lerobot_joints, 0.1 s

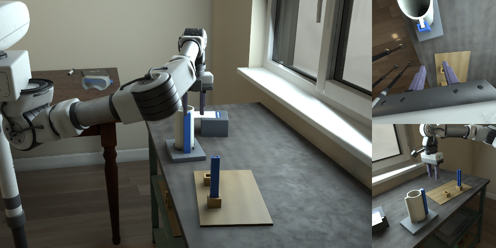R joints 34 106 -77 101 -71 99 -19, 696 157 206, 0 0 -100, 100 -2 0, 42. Torso joints 530. Base. Camera 448 -991 609, 18 92 -36, 98 -19 0
{"j1.pos": 34.0, "j2.pos": 106.0, "j3.pos": -76.7, "j4.pos": 100.6, "j5.pos": -71.3, "j6.pos": 99.4, "j7.pos": -19.0, "grip.pos": 38, "t1.pos": 530.5, "forward.pos": 0.0, "left.pos": 0.0, "turn_left.pos": 0.0}

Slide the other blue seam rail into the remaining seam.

{"j1.pos": 42.7, "j2.pos": 104.9, "j3.pos": -75.3, "j4.pos": 103.7, "j5.pos": -71.5, "j6.pos": 100.0, "j7.pos": -22.0, "grip.pos": 38, "t1.pos": 530.5, "forward.pos": 0.0, "left.pos": 0.1, "turn_left.pos": 0.0}
